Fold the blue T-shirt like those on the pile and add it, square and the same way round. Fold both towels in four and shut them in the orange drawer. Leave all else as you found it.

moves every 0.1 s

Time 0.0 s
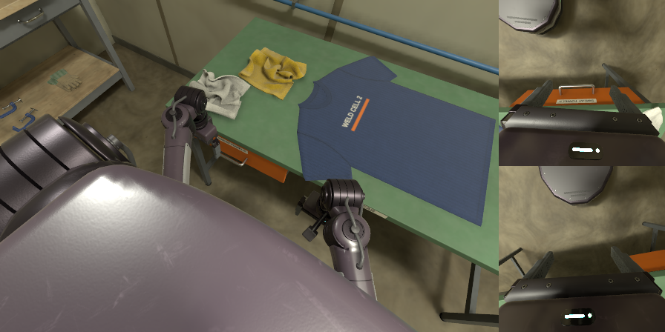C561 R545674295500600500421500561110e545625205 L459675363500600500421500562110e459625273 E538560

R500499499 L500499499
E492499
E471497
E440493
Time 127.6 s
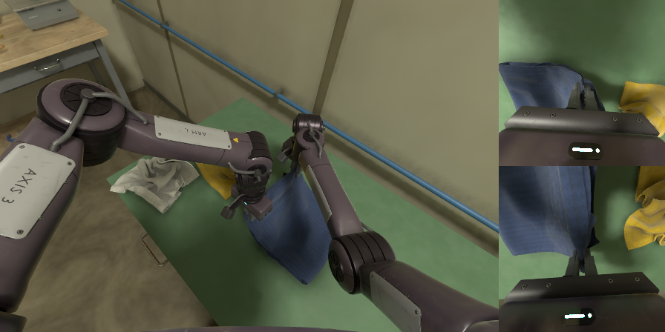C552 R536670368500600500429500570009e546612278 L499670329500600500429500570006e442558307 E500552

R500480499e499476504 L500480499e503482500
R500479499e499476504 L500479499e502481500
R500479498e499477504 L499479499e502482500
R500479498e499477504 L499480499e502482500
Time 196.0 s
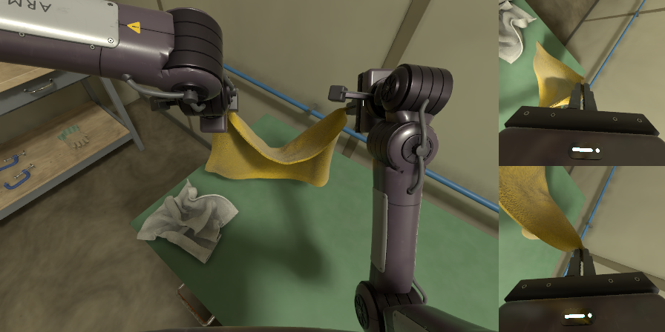C552 R556593359500571570500430571004e557622261 L481593359499571570500430571004e418511290 E500552

hold
hold
hold
hold
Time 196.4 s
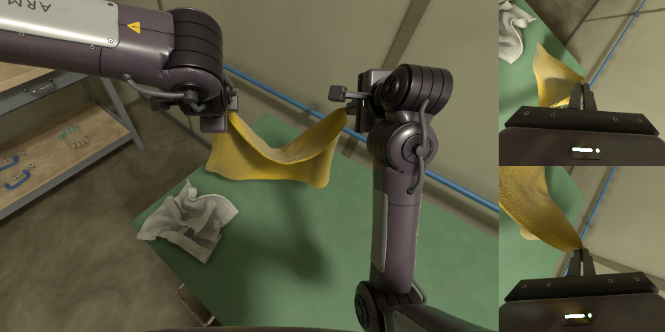C552 R556593359500571570500430571004e557622261 L481593359499571570500430571004e418511290 E500552

hold
hold
hold
hold
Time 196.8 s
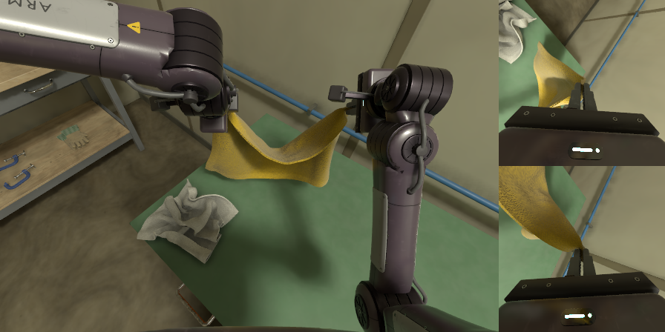C552 R556593359500571570500430571004e557622261 L481593359499571570500430571004e418511290 E500552

hold
hold
hold
hold
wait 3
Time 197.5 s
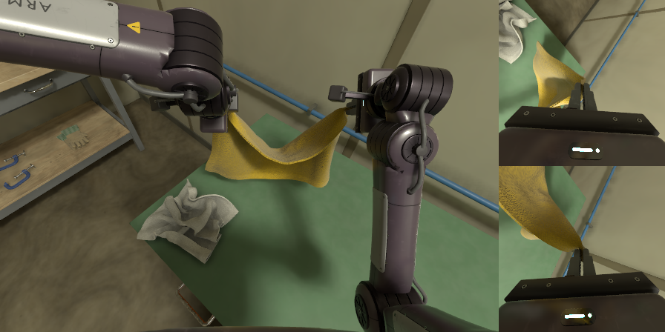C552 R556593359500571570500430571004e557622261 L481593359499571570500430571004e418511290 E500552

hold
hold
hold
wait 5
L495499499
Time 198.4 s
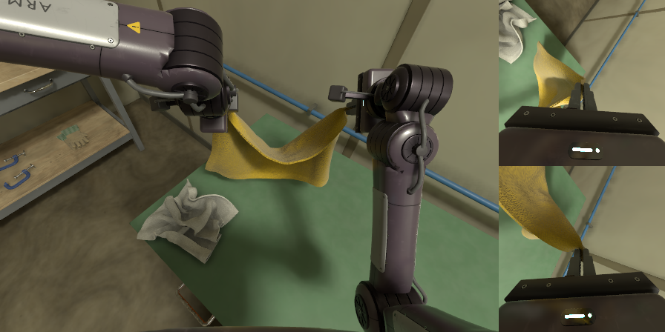C552 R556593359500571570500430571004e557622261 L481593359499571570500430571004e418511290 E500552

R500499499 L489499499
R501499499 L482499498
R501499499 L477499498
R501499499501500500500 L476500498
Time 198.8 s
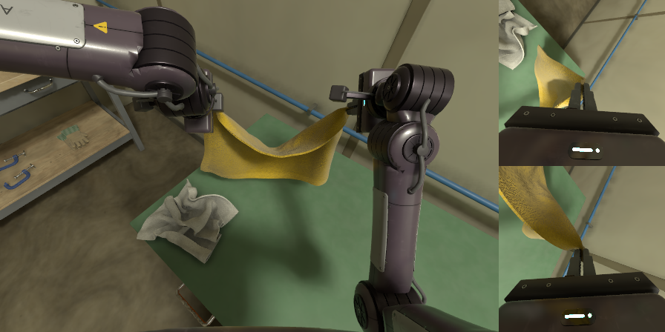C552 R556593359500571570500430571004e557622261 L473593359499571570500430571004e411512287 E500552

R502499499 L476500499501500499500
R503499499 L476499499e478504488
L476499499
R502499499 L477500499
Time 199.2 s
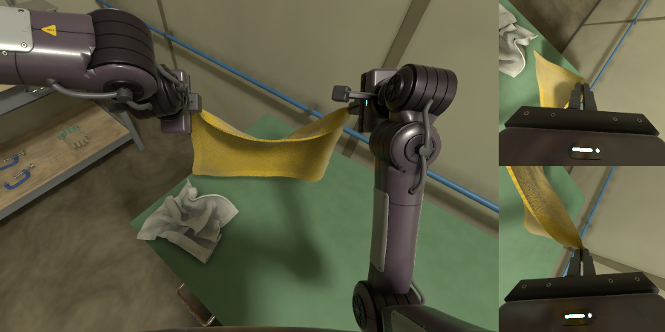C552 R557593359500571571500429571004e556622261 L463593359500571571499429571004e401514282 E500552

R503500499 L477500499
R503500499 L477499499
R502500499 L478499499e477517490
R502499499 L482500499
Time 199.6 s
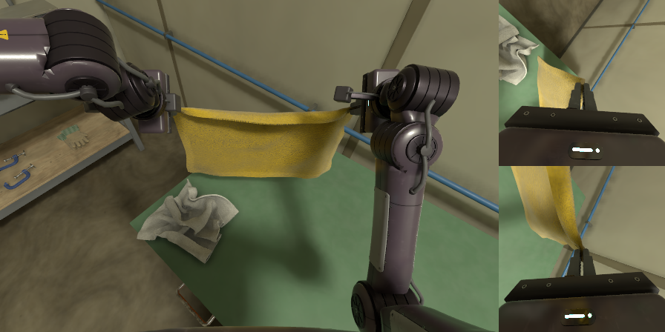C552 R558593360500571571500429571004e556622261 L452593360500571571499429571004e391519277 E500552

L487500499
L493499499
hold
hold
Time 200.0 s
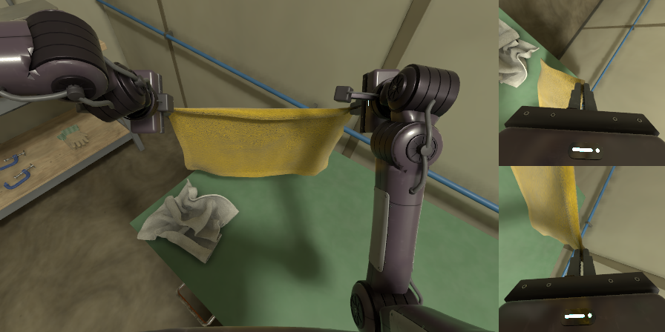C552 R558593360500571571500429571004e555622261 L450593360500571571499429571004e388521274 E500552

hold
hold
hold
hold
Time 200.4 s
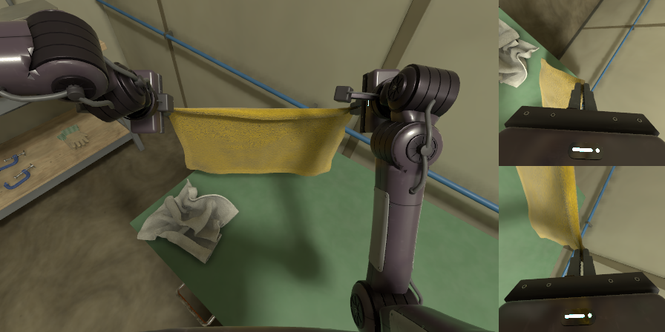C552 R558593360500571571500429571004e555622261 L450593360500571571499429571004e388521274 E500552

hold
hold
hold
hold
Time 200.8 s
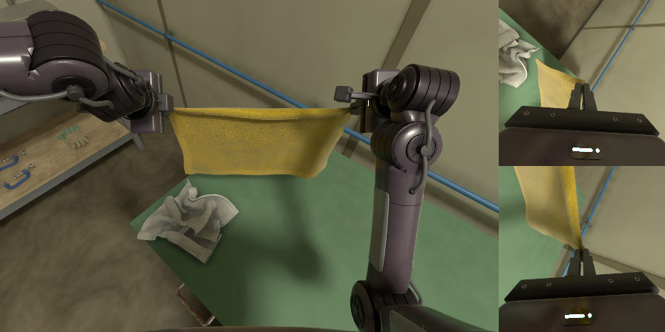C552 R558593360500571571500429571004e555622261 L450593360500571571499429571004e388521274 E500552

hold
hold
hold
hold
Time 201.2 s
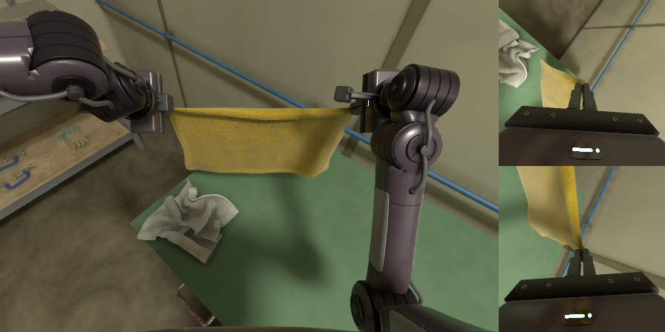C552 R558593360500571571500429571004e555622261 L450593360500571571499429571004e388521274 E500552

hold
hold
hold
B498501496
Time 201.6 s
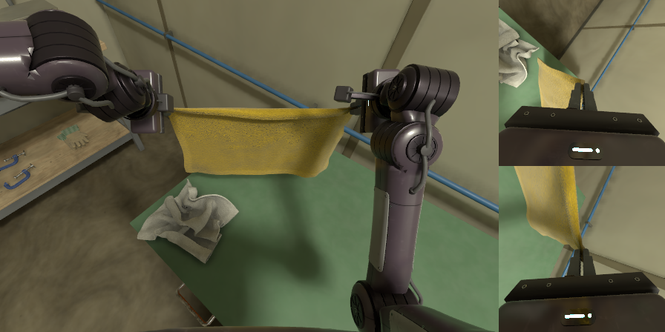C552 R558593360500571571500429571004e555622261 L450593360500571571499429571004e388521274 E500552

B493502487
L500499497 B487504475
R503498496501500500500 B480506464
B474508453
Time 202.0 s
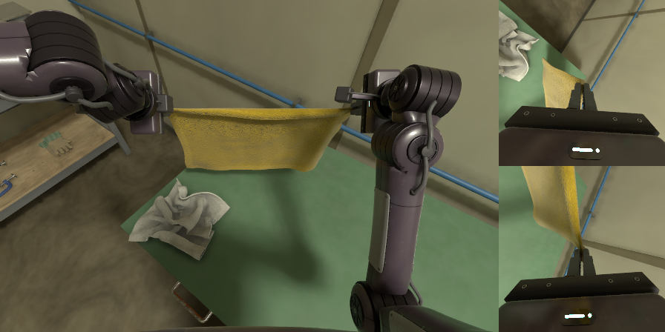C552 R558593359500571571500429571004e555622259 L450594359500571571499429571004e388521273 E500552

B469509443
B466511436
B463513430
B461514427
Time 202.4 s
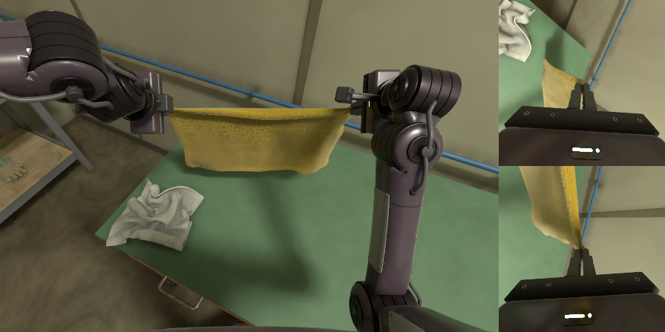C552 R558593359499570571500429570004e553622265 L450593359500571571499429571004e386521273 E500552

B461514425
B461513426
B462513428
B464512432
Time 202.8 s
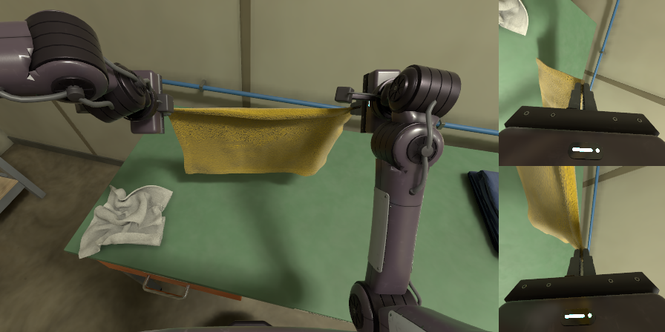C552 R558593360499570571500429570004e554622265 L450593360500571571499429571004e387521274 E500552

B468511439
B472509447
B478507458
B484505469
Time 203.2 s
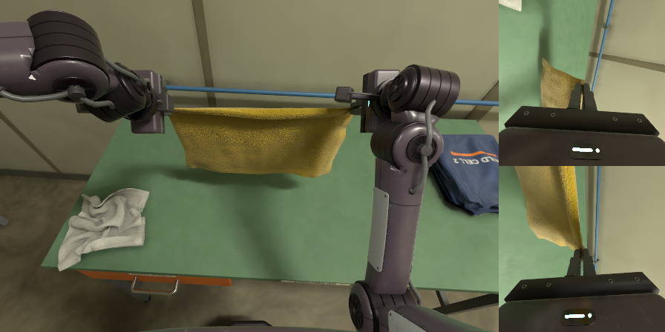C552 R558593360499570571500429570004e554622264 L450593360500571571499429571004e388521275 E500552

B490503480
hold
hold
hold
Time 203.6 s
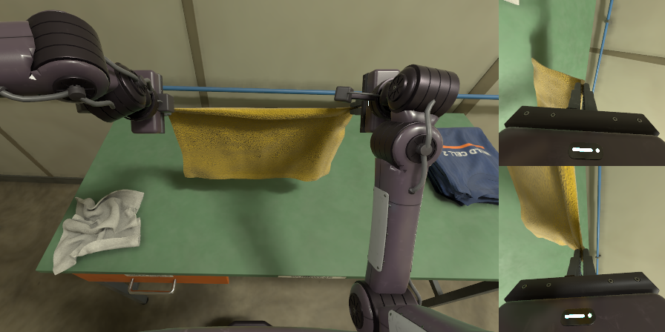C552 R558593360500570571500429570004e555622261 L450593360500571571499429571004e388521275 E500552

hold
hold
hold
R501499498 L501499498
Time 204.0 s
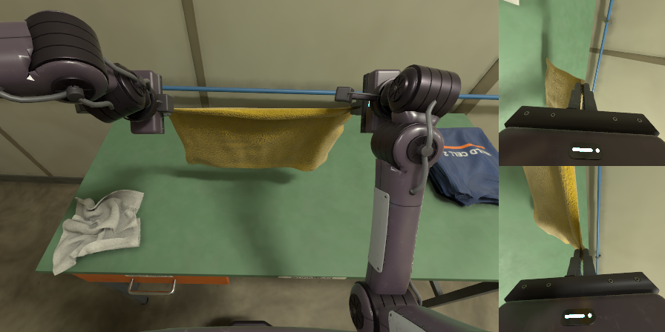C552 R558593360500570571500429570004e555622261 L450593359500571571499429571004e388521274 E500552

hold
hold
hold
L500499498
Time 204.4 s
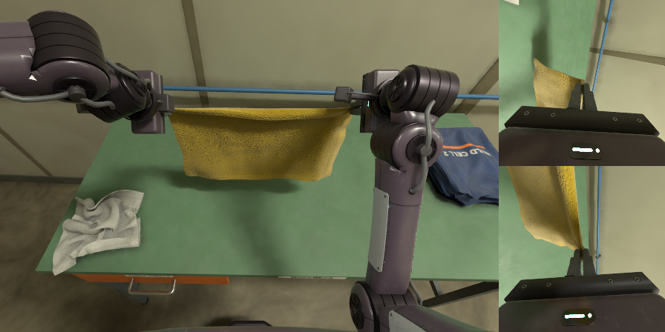C552 R558593360500570571500429570004e555622261 L450593360500571571499429571004e388521274 E500552

hold
R501499498
hold
hold
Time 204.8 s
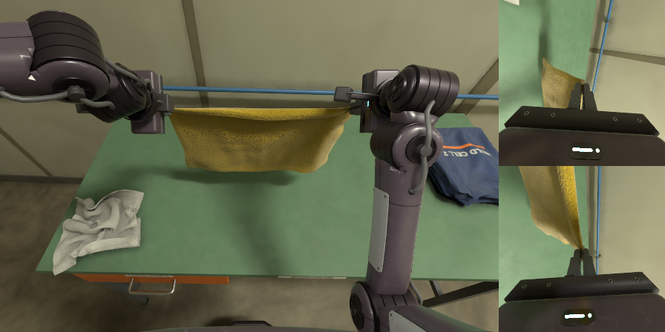C552 R558593360500570571500429570004e555622261 L450593360500571571499429571004e388521275 E500552

hold
hold
hold
hold
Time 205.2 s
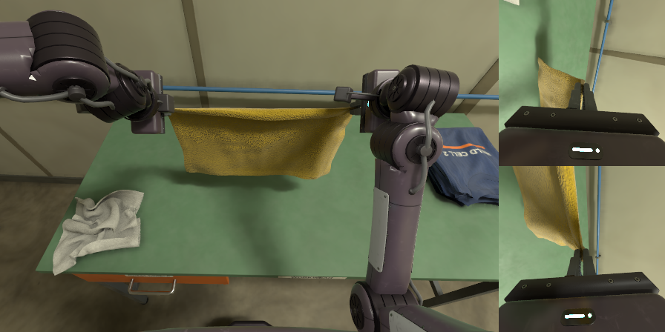C552 R558593360500570571500429570004e555622261 L450593359500571571499429571004e388521275 E500552

hold
hold
hold
hold
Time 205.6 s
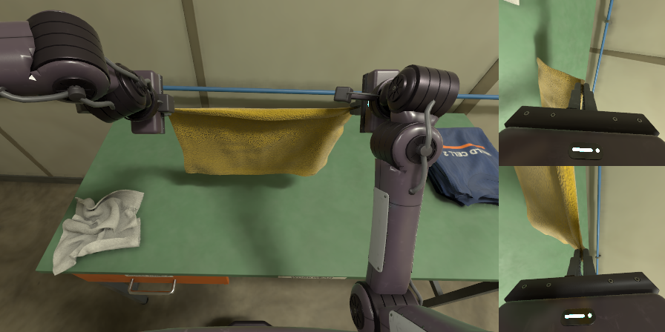C552 R558593360500570571500429570004e555622261 L450593359500571571499429571004e388521275 E500552

hold
hold
hold
hold
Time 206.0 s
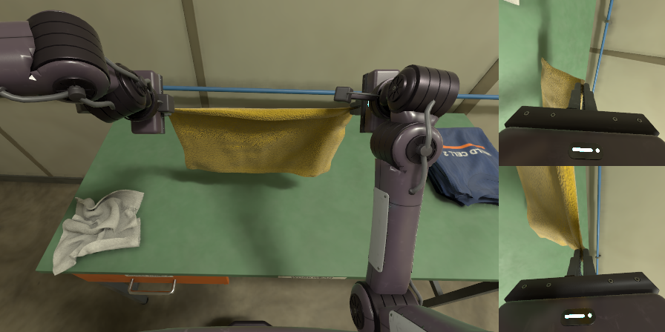C552 R558593360500570571500429570004e555622261 L450593359500571571499429571004e388521275 E500552

hold
hold
hold
hold
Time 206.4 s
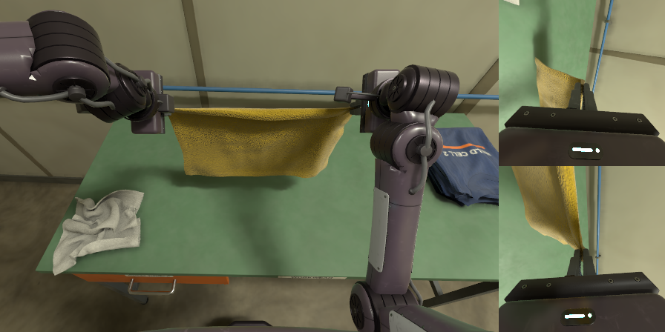C552 R558593360500570571500429570004e555622261 L450593359500571571499429571004e388521275 E500552

hold
hold
hold
hold
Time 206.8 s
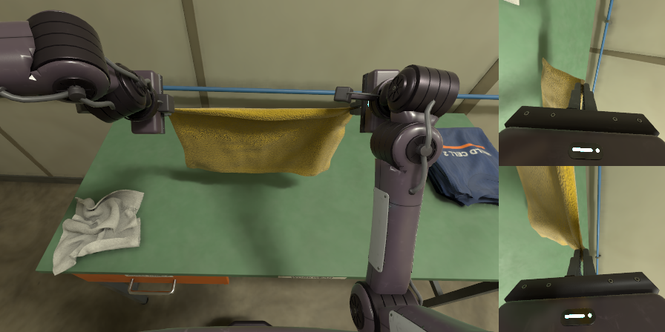C552 R558593360500570571500429570004e555622261 L450593359500571571499429571004e388521275 E500552

hold
hold
hold
hold
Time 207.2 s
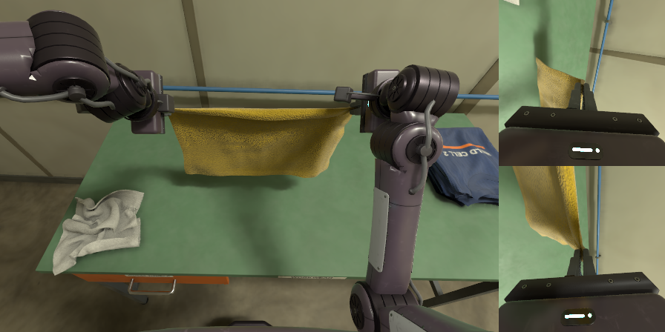C552 R558593360500570571500429570004e555622261 L450593359500571571499429571004e388521275 E500552

hold
hold
hold
hold
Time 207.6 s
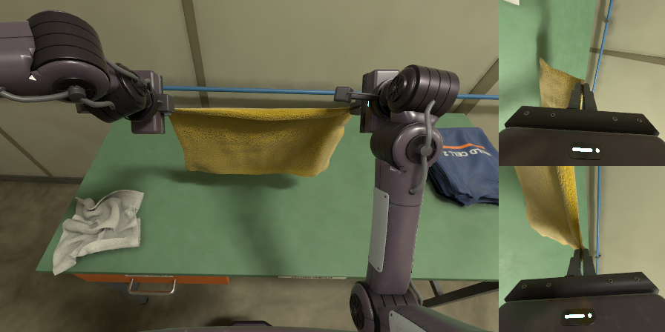C552 R558593360500570571500429570004e555622261 L450593359500571571499429571004e388521275 E500552

hold
hold
L500500499
R501502501 L500502502
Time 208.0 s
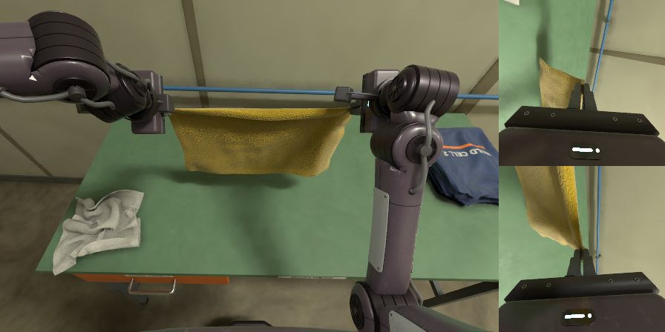C552 R558593360500570571500429570004e555622261 L450593360500571571499429571004e388521275 E500552

R500506503499500500500 L499505505499500500500
R498510506498501500500 L498509508498501500500
R497513508498501500500 L498513510498501501500
R497518508497501500500 L498518512498501501500
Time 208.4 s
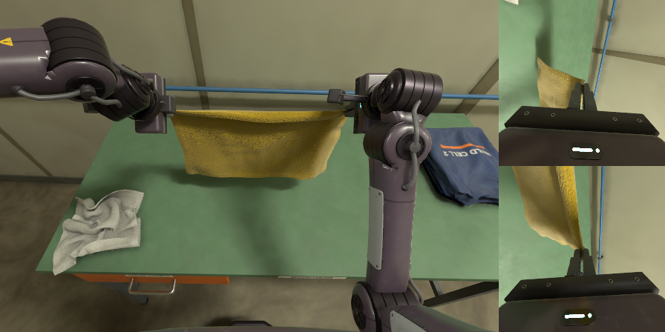C552 R557598363500572569500431572004e556622261 L449599364501573569500431573004e389523277 E500552

R497523508496501501500 L498522512497501501500e504516514
R498526506496501501500 L499525509496501501500e503519514
R499527502496501500500 L499527505496501500500e505514512
R500528497496501500500 L500527499496501500500e505510510
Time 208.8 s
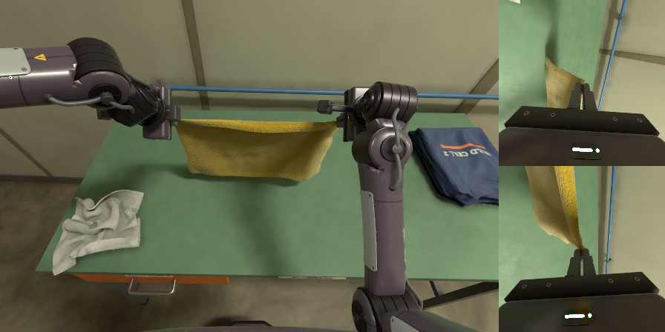C552 R556610366501577564501436577004e556623259 L449610368501577564501436577004e391529281 E500552

R501528494496501500500 L500527494496500500500e505509509
R500527491496500500500 L500527491496500500500
R500526489496500500500 L501527489496500501500e501515507
R500526486495500500500 L500525486495500501500e498519505
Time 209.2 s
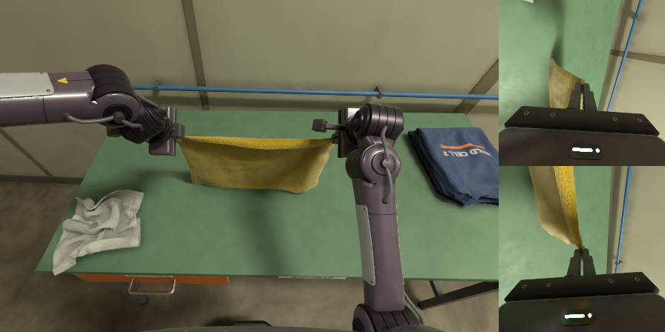C552 R556623362501581559501441581004e555625253 L449623364501581559502441581004e391534285 E500552

R501525484495500500500 L500524483495500500500e498515503
R501522480495500500500 L500522480495500500500
R500519477495500500500 L500520477495500500500
R500518476495500500500 L500518475495500500500
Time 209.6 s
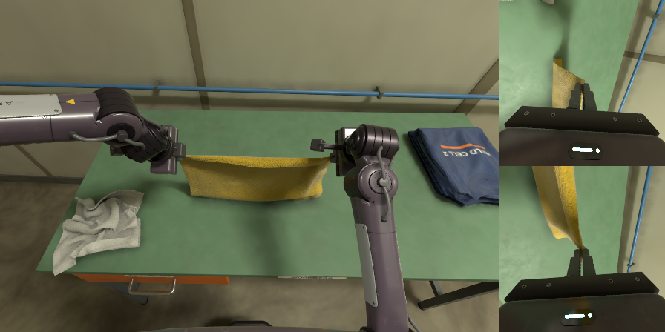C552 R556633354501585553501447585004e555627244 L448633355501585553502447585004e390539285 E500552

R501517475495501500500 L500516475495500501500
R501516474495501500500 L499516475495500501500
R500516474495500500500 L500516474495500500500
R500515474495500500500 L500515474495500500500
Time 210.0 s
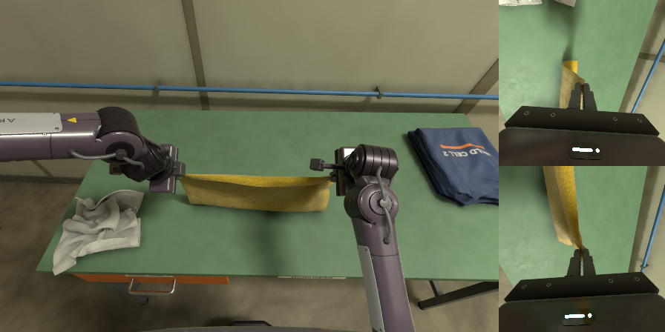C552 R555640343501588547502453588004e556628235 L448640345501588547502453588004e388542284 E500552

R500515474495500500500 L499515474495500500500e495512497
R501516474495500501500 L500515474495500500500
R501516474495500501500 L500515474495500500500
R500515474494500500500 L500515474495500501500
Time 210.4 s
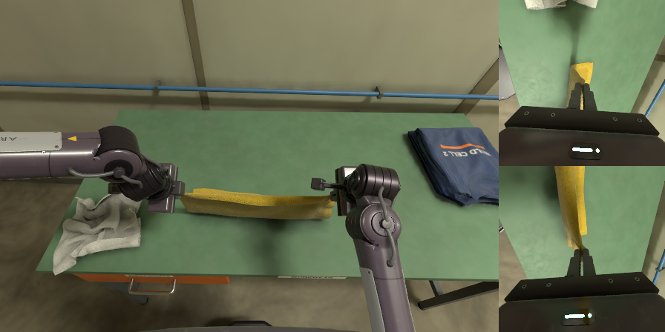C552 R555647332500591540502460591004e556628225 L448647334501592540502460592004e386546283 E500552

R500515474494500500500 L500515474495500501500
R501515474494500500500 L500515473494500500500
R501515474495500500500 L499514473494500500500
R500514473495500500500 L499514473495500500500e496511498
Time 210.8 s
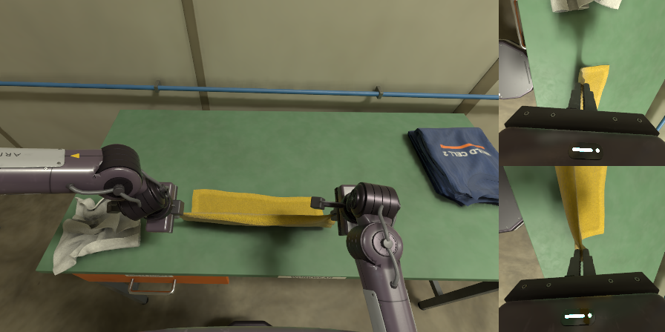C552 R555654320500594533502467594004e557626216 L448654322501595532502468595004e385550282 E500552

R500514472494500500500 L500514473495500500500e495514497
R500513472494500500500 L500513472495500500500
R500513474495500500500 L500512473495500501500
R501511477495500500500 L500510477495500501500
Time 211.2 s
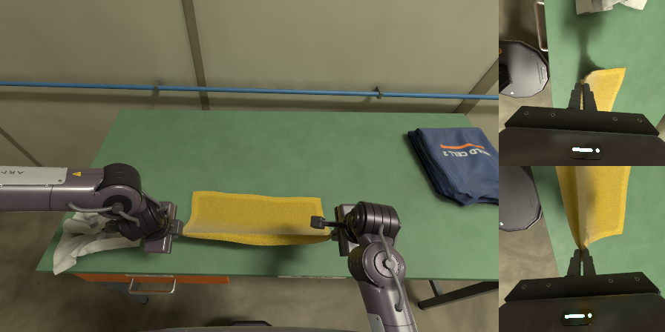C552 R555660309500597525502475597004e557624207 L448660311500597525502475597004e384554281 E500552

R501508480496500500500 L500508480496500500500
R501506485497500500500 L500506485497500500500
R500505489498500500500 L500504489498500500500
R500502494 L500502494
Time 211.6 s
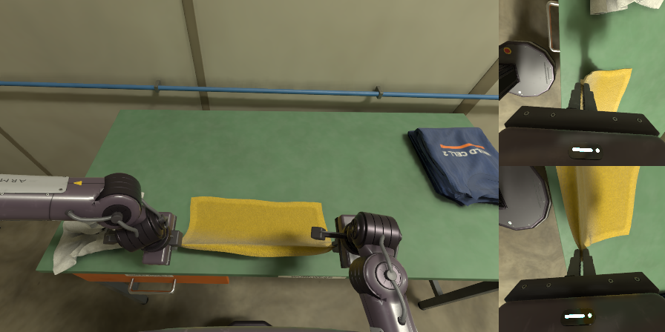C552 R555663304500598522502478598004e557622203 L447663306501598522502478598004e383556280 E500552

hold
hold
R501500499
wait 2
R501500499
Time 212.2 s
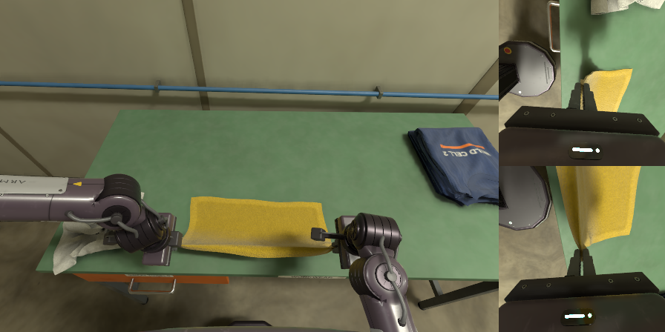C552 R555663303500598522502478598004e557622202 L447663305501598522502478598004e383556280 E500552

R502500500 L501499500
hold
hold
hold
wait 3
